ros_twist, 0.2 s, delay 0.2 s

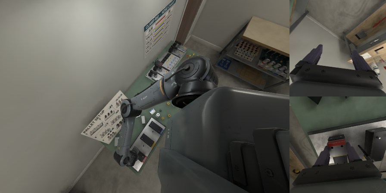R 229 97 91, 0 0 -100, -44 -90 0, 52. L 337 423 304, 36 22 -91, -14 97 18, 94. Base. Head -80 69. Camera 170 -55 997, 6 -36 -93, -98 -17 0

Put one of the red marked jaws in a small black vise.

right_twist: {linear: {x: 0.001, y: -0.002, z: 0.000}, angular: {x: 0.00, y: 0.00, z: 0.00}}
right_gripper: {position: 0.067}
left_twist: {linear: {x: 0.000, y: 0.000, z: 0.000}, angular: {x: 0.00, y: 0.00, z: 0.00}}
left_gripper: {position: 0.094}
cmd_vel: {linear: {x: 0.000, y: 0.000}, angular: {z: 0.00}}
head: {pan: 0.00, tilt: 0.00}
